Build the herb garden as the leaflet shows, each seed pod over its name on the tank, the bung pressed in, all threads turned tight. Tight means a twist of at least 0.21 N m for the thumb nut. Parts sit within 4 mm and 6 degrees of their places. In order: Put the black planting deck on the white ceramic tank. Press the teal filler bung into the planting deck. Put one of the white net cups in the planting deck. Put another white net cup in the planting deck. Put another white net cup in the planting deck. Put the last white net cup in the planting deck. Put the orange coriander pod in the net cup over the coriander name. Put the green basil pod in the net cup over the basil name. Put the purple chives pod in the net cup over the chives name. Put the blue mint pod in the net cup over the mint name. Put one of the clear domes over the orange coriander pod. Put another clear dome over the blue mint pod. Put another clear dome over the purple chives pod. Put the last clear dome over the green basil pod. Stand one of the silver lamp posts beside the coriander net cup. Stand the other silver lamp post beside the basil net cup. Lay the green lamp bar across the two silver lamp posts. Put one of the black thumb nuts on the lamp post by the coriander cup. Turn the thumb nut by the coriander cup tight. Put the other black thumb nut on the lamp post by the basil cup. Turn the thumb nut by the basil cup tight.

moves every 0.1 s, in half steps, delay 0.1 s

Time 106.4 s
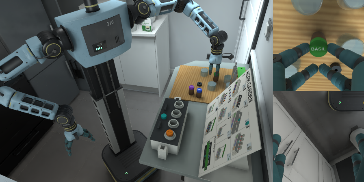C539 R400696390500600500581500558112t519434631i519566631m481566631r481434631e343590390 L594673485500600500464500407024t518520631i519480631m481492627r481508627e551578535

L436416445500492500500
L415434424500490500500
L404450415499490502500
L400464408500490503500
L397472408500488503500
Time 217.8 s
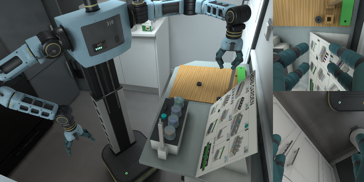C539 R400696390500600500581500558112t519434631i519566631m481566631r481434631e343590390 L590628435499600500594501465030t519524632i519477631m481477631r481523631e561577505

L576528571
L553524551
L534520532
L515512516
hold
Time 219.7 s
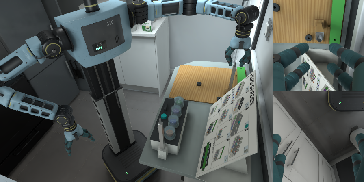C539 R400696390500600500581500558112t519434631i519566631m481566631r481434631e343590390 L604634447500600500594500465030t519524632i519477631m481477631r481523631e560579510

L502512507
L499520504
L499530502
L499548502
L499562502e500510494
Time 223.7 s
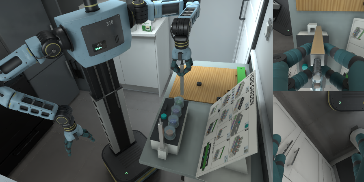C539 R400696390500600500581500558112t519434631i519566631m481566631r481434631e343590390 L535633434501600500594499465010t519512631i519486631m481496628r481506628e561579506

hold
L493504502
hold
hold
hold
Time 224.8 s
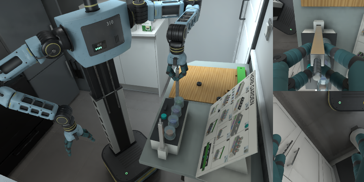C539 R400696390500600500581500558112t519434631i519566631m481566631r481434631e343590390 L530637433499600500593501464010t519512631i519486631m481496628r481506628e561581504

L499512502
L499512504
L499510504
L500508503
hold
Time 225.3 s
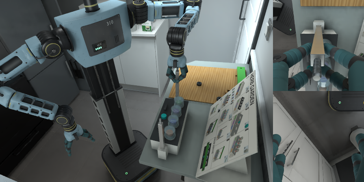C539 R400696390500600500581500558112t519434631i519566631m481566631r481434631e343590390 L530640433499600500593501464010t519512631i519486631m481496628r481506628e561582504

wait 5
L499498504
hold
hold
hold
L500508503
L500518503
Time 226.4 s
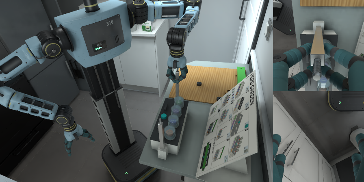C539 R400696390500600500581500558112t519434631i519566631m481566631r481434631e343590390 L530641433499600500593501464010t519512631i519486631m481496628r481506628e561582504

L500528503e500504497
L499530502e500504494
L499524502e500504494
L499518502e500504497
hold
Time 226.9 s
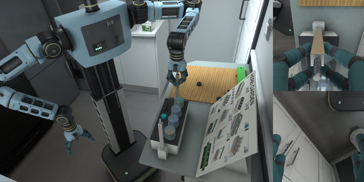C539 R400696390500600500581500558112t519434631i519566631m481566631r481434631e343590390 L530646433499600500593501464010t519512631i519486631m481496628r481506628e561583503

Lt500485493i500526486m500516490r500483490
Lt500495498i500509497m500506497r500494497
L500500503t500501500i500499500m500499500r500501500
Lt500503500i500497500m500497500r500503500
L500498503t500505500i500495500m500495500r500505500
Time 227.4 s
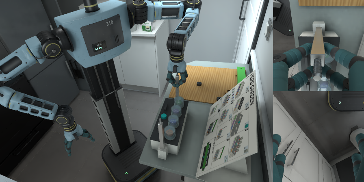C539 R400696390500600500581500558112t519434631i519566631m481566631r481434631e343590390 L530647433499600500593501464012t519513631i519485631m481495628r481507628e561583503

L500486503t500510500i500490500m500487502r500511502
L499466502t500507500i500494500m500489502
L499434502t500515500i500485500m500479502r500520502
L500404503t500523500i500476500m500471501r500529501
L505382504t500532500i500467500m500463501r500537501
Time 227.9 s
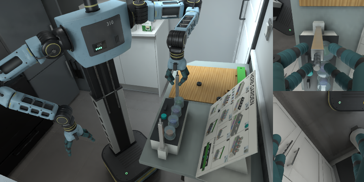C539 R400696390500600500581500558112t519434631i519566631m481566631r481434631e343590390 L530642433499600500593501464033t519524631i519475631m481481630r481519630e561582504

L515376510i500475499
L546404524i500485499
L581442541
L608488553
L619518558m500498500
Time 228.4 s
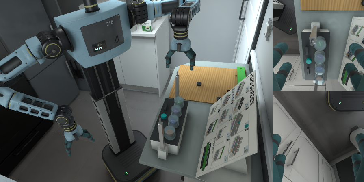C539 R400696390500600500581500558112t519434631i519566631m481566631r481434631e343590390 L537621436499600500593501464095t519556631i519444631m481445631r481555632e560576509

L619542558m500499500
L618554556
L613562555
L612566554
L610568553501500496500
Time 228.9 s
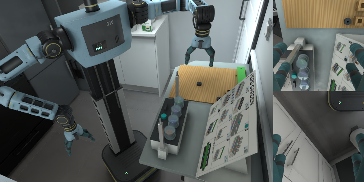C539 R400696390500600500581500558112t519434631i519566631m481566631r481434631e343590390 L562628447498600500593502464096t519556631i519444631m481444631r481556631e557577524

L609572554
L609574554
L608578553
L606580552
L604580550
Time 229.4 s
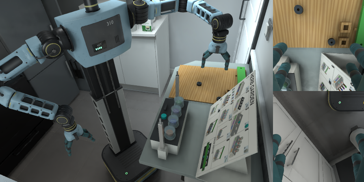C539 R400696390500600500581500558112t519434631i519566631m481566631r481434631e343590390 L585644458498600500593502464096t519556631i519444631m481444631r481556631e555579527

L601582548498502496500e513514469
L597584547
L585578542
L572568536
L550552525
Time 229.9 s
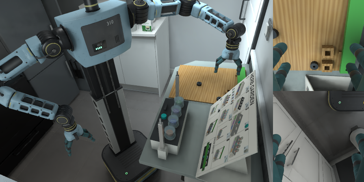C539 R400696390500600500581500558112t519434631i519566631m481566631r481434631e343590390 L607661467498600500593501463096t519556631i519444631m481444631r481556631e557582521

L529538515
L512522508
hold
hold
L499500502
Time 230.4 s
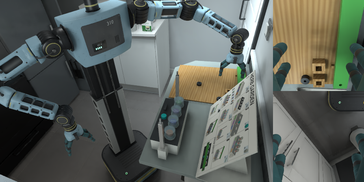C539 R400696390500600500581500558112t519434631i519566631m481566631r481434631e343590390 L614669471499600500593500463096t519556631i519444631m481444631r481556631e558586516

hold
hold
B503503501
B511509503
B518516505
B519517506
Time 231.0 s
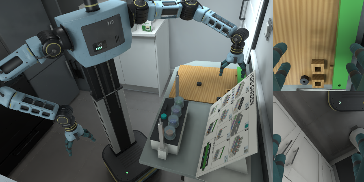C539 R402696389500600500581500558112t519434631i519566631m481566631r481434631e345590389 L615668471501600500593499463096t519556631i519444631m481444631r481556631e561586515

B512511504
hold
hold
hold
hold
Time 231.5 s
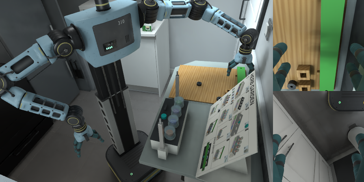C539 R413695387499600500580501559112t519434631i519566631m481566631r481434631e353589386 L625670471499600500593501464096t519556631i519444631m481444631r481556631e567585516

hold
hold
hold
hold
hold
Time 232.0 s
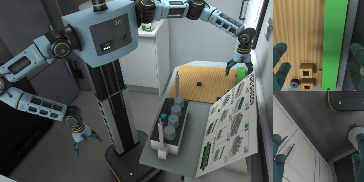C539 R411696387500600500580500559112t519434631i519566631m481566631r481434631e353590387 L624669471500600500593500464096t519556631i519444631m481444631r481556631e567586515

hold
hold
hold
hold
hold
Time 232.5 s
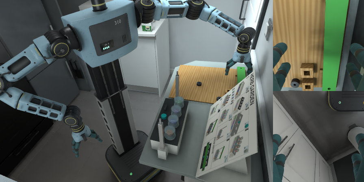C539 R410696387500600500580500559112t519434631i519566631m481566631r481434631e353590387 L623669471500600500593500464096t519556631i519444631m481444631r481556631e567586515

hold
hold
hold
L504506498
L510516495
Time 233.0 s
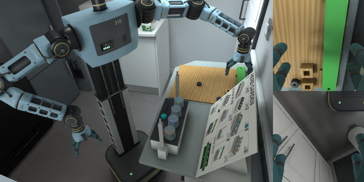C539 R410696387500600500580500559112t519434631i519566631m481566631r481434631e353590387 L623669471500600500593500464096t519556631i519444631m481444631r481556631e567586515

L514530493
L514538493
L510536495
L503532500
L499530502
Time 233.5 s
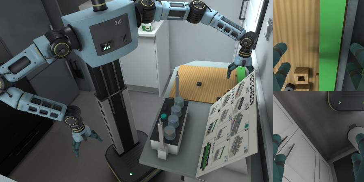C539 R410696387500600500580500559112t519434631i519566631m481566631r481434631e353590387 L626675470500600500593500464096t519556631i519444631m481444631r481556631e568589509

L497532503
L497538500
L498540499t500494500i500506500m500506500r500495500
L499534502t500488500i500512500m500512500r500489500
L499524502t500488500i500512500r500489500
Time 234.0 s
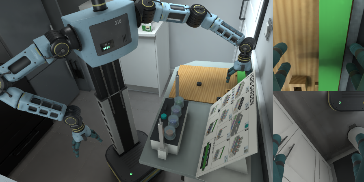C539 R410696387500600500580500559112t519434631i519566631m481566631r481434631e353590387 L626683470500600500593500464095t519555631i519444631m481445631r481555631e567593505

Lt500501500i500512500m500511500r500489500
Lt500504500i500512500m500511500r500489500
Li500512500m500512500r500495500
Li500512500m500511500r500503500
Li500512500m500512500
